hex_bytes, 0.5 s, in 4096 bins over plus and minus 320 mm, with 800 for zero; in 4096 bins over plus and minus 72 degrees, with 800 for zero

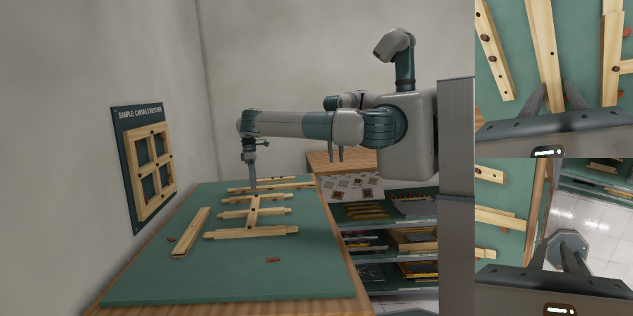R 421 340 1576, -1 100 0, 100 1 -3, 33. L 29 426 1629, 1 100 0, -12 0 -99, 52. Base. Camera 1314, -2 17 98, 99 12 0

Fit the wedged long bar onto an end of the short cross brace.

800800800800800800BE07FE804823800800800980800800800
